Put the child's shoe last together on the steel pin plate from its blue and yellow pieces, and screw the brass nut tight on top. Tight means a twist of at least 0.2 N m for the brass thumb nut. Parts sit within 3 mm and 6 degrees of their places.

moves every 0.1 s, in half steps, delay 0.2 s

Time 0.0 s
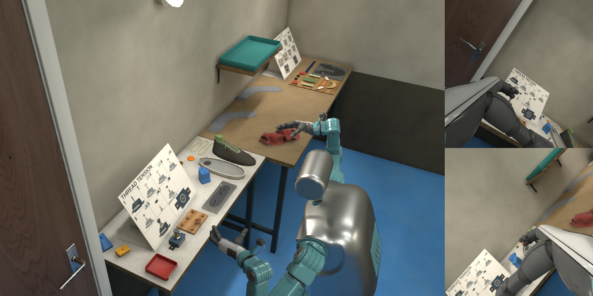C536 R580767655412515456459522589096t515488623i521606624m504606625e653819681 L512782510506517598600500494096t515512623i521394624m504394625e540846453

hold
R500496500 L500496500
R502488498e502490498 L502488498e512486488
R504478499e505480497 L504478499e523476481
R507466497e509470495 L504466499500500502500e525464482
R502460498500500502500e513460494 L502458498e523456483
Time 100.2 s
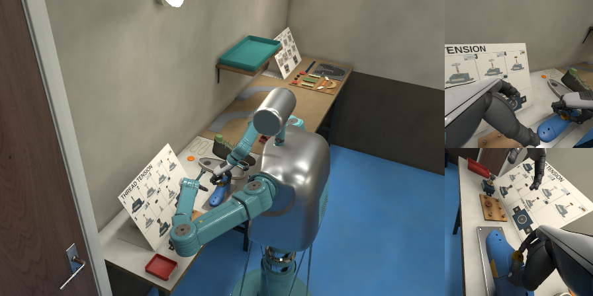C536 R505831631500600499400500503011t518529606i518565608m507544563e555779697 L477804595549571551581484443085t515503625i521404625m504404626e474764484

R500500500502520500500
hold
hold
R498500498500496500500t501506498i501494498
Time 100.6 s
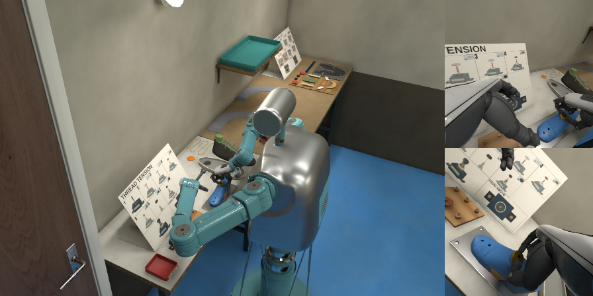C536 R505831631500600499407500538011t517529606i518565608m507544563e550784692 L477804595549571551581484443085t515503625i521404625m504404626e474764484

R496500497500492500500t500502499i500498499
R496502497500488500500t500499500i500501500
R498502500502478500500t500498500i500502500
R498500500502444500500t500498500i500502500e535458538
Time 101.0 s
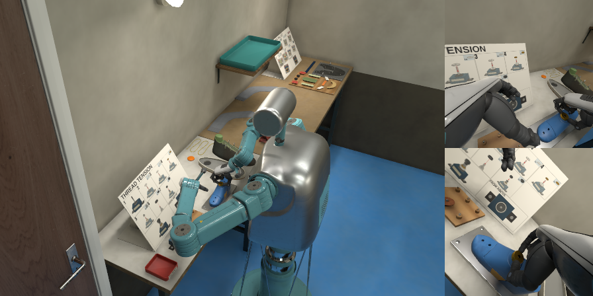C536 R505831631500600499406500535011t517529607i518565608m507544563e551784692 L477804595549571551581484443085t515503625i521404625m504404626e474764484

R498500500500410500500t500498500i500502500
R500500502500396500500
R500500502498394500500e539428536
R498500500498404500500m500499503
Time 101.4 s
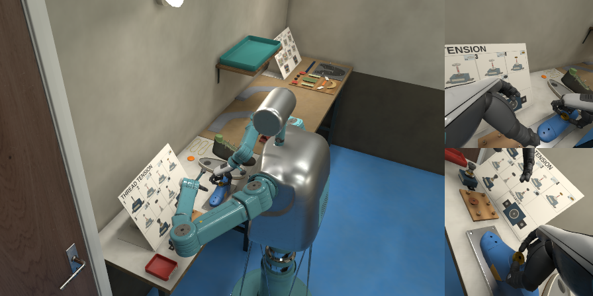C536 R505831630500600500400500497015t517526607i517567608m507544563e557777699 L477804595549571551581484443085t515503625i521404625m504404626e474764483

R496498499498416500500m500500506e487430508
R498498500498422500500m500499507
R498498500498428500500m500500506
R496498501500434500500m500500505
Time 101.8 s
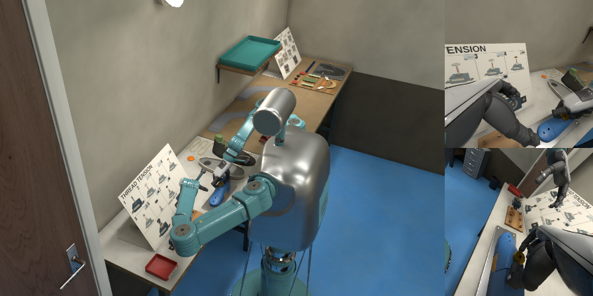C536 R505832630500600501431501427015t517526607i517568608m507544568e559759704 L477804595549571551581484443085t515503625i521404625m504404626e474764483

R496498501500434500500e475508488
R500500498500420500500e472540484
R503502496498406500500
R501500496498396500500
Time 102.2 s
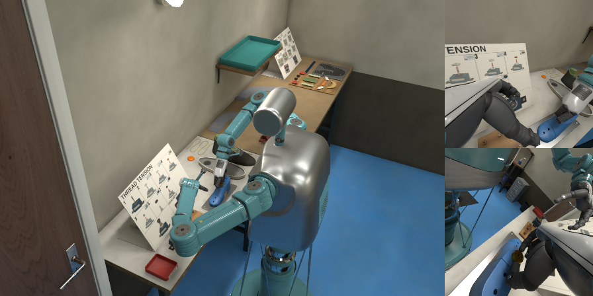C536 R504831630500600501469501405015t517526607i517568608m507544573e554756702 L477804595549571551581484443085t515503625i521404625m504404626e474764484

R500498498500392500500
R502500498502392500500e422504442
R502500498502392500500
R500500500502392500500e429494433
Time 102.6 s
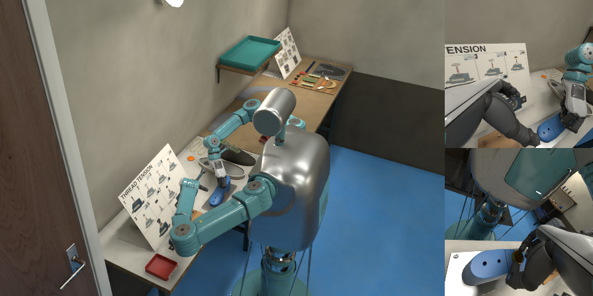C536 R504831630500600499541499409015t517526607i517568608m507544574e543763694 L477804595549571551581484443085t515503625i521404625m504404626e474764484

R500502500502394500500
R500500500502428500500
R500500502504470501500
hold
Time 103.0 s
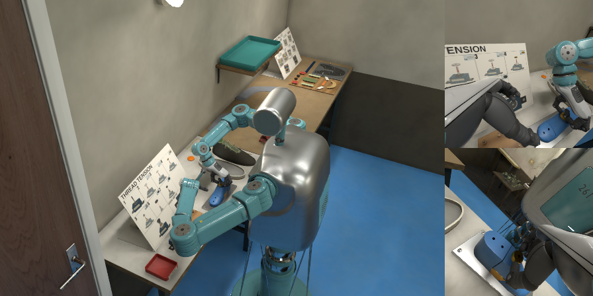C536 R505831629500600499594499466015t517526607i517568608m507544574e528763681 L477804595549571551581484443085t515503625i521404625m504404626e474764484

hold
R502502500500502500500t500502500i500498500
R502502500500506500500t500505500i500495500
R502502500500508500500
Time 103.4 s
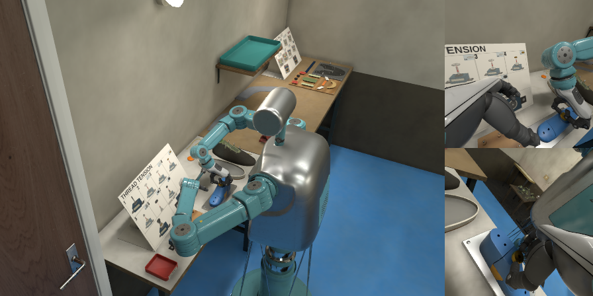C536 R505831630500600500598500478015t517526607i517568608m507544574e527763679 L477804595549571551581484443085t515503625i521404625m504404626e474764484

R500500500500510500500t500499500
R500500500500516500500t500502498i500497498
R500500500500526500500t501506497i501495497m500500497e512496516
R500500502500556500500t501509496i501493496
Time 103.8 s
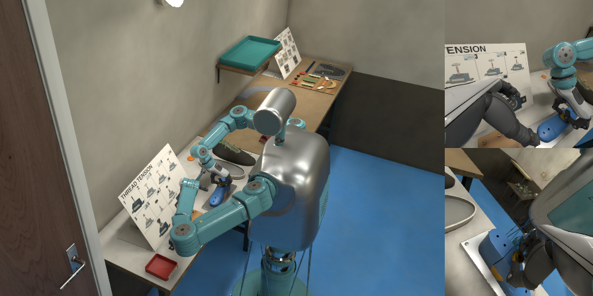C536 R505831630500600500596500471013t517527607i517565608m507544574e528763680 L477804595549571551581484443085t515503625i521404625m504404626e474764484

R500500502500588500500t501508497m500500497e550500554
R500500502500602500500t501509497i501492497m500500497
R500500502500606500500m500500497
R500500502500608500500m500500497e578492558
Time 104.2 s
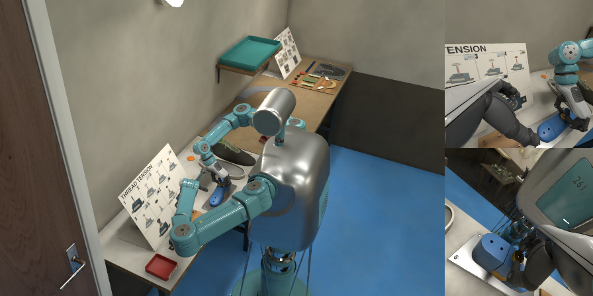C536 R505832630500600500572500430011t517528606i518564607m507544570e537763690 L477804595549570551581484443085t515503625i521404625m504404626e474764483

R500500502498606502500m500500497
R500500502498596502500e565478540
R502502502500588500500m500500497
R502502502500582500500
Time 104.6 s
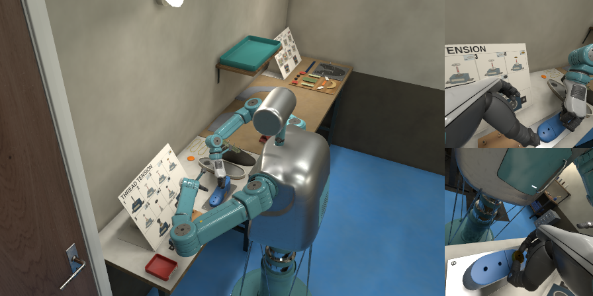C536 R504832630500600500502500400011t517529606i518564608m507544567e552760700 L477804595549571551581484443085t515503625i521404625m504404626e474764483

R502500500498576500500e536498516
R502500500498572500500t502508497m500501498
R502502500500574500500
R502502498500580500500
